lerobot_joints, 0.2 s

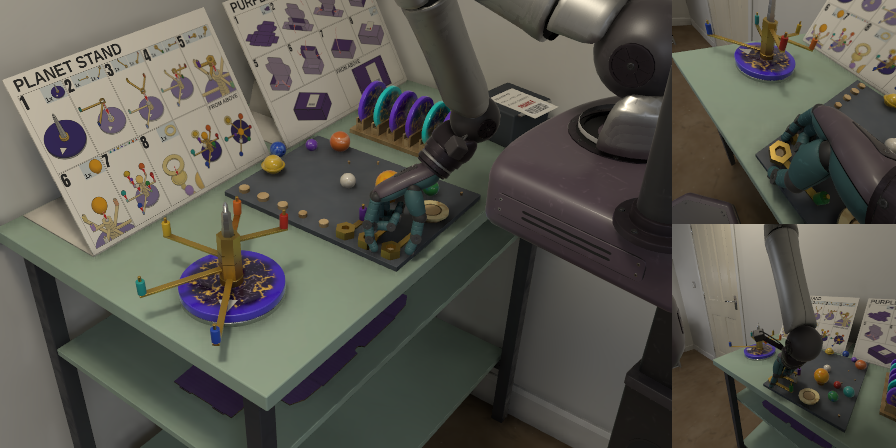R joints -10 74 -26 116 -68 -69 39, 377 54 25, -25 31 -92, 78 63 0, 25, tips 15 19 124, 15 75 125, 6 43 74, -10 40 66, -21 39 59. Torso joints 863. Base. Camera -308 833 764, 60 -57 -56, -69 -72 0
{"j1.pos": -9.9, "j2.pos": 74.4, "j3.pos": -26.5, "j4.pos": 115.8, "j5.pos": -67.8, "j6.pos": -69.4, "j7.pos": 38.7, "grip.pos": 26, "thumb_x.pos": 15.1, "thumb_y.pos": 18.7, "thumb_z.pos": 124.3, "index_x.pos": 14.8, "index_y.pos": 74.8, "index_z.pos": 125.4, "middle_x.pos": 6.1, "middle_y.pos": 43.4, "middle_z.pos": 73.9, "ring_x.pos": -10.0, "ring_y.pos": 40.2, "ring_z.pos": 66.0, "little_x.pos": -21.3, "little_y.pos": 38.6, "little_z.pos": 59.2, "t1.pos": 863.5, "forward.pos": 0.0, "left.pos": 0.0, "turn_left.pos": 0.0}

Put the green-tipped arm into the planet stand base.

{"j1.pos": -9.9, "j2.pos": 74.4, "j3.pos": -26.5, "j4.pos": 115.8, "j5.pos": -67.8, "j6.pos": -69.4, "j7.pos": 38.7, "grip.pos": 17, "thumb_x.pos": 15.1, "thumb_y.pos": 27.7, "thumb_z.pos": 124.3, "index_x.pos": 14.8, "index_y.pos": 65.8, "index_z.pos": 125.4, "middle_x.pos": 6.1, "middle_y.pos": 43.5, "middle_z.pos": 74.1, "ring_x.pos": -10.0, "ring_y.pos": 40.1, "ring_z.pos": 65.7, "little_x.pos": -20.6, "little_y.pos": 38.8, "little_z.pos": 58.9, "t1.pos": 863.5, "forward.pos": 0.0, "left.pos": -0.1, "turn_left.pos": 0.0}
